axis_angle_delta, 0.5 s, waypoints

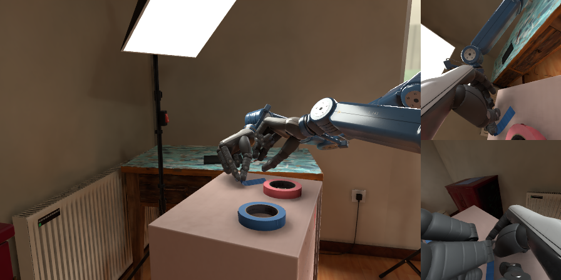R 611 -526 883, 27 68 -68, 93 -37 0, 0, tips 22 59 176, 23 74 179, 9 65 88, -15 61 78, -32 60 71. L 518 -523 921, 41 -45 -79, 31 88 -35, 42, tips 21 -35 176, 34 -99 178, 9 -98 178, -14 -57 94, -31 -55 85. Camera 1172 228 1177, -51 -84 -19, -86 52 -1

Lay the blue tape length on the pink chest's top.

right position: -0.1 0.0 0.1; thumb: 0.7 1.6 -0.6; index: 0.2 -1.5 -0.6; middle: 0.0 -0.1 0.1; ring: 0.0 0.0 0.0; little: 0.1 -0.1 0.1
left position: 0.0 -0.5 -0.4; rotation: -0.99 -0.17 0.00 0.4; gripper: 4.2; thumb: 0.0 0.0 0.0; ring: 0.0 0.0 0.0; little: 0.0 0.0 0.0
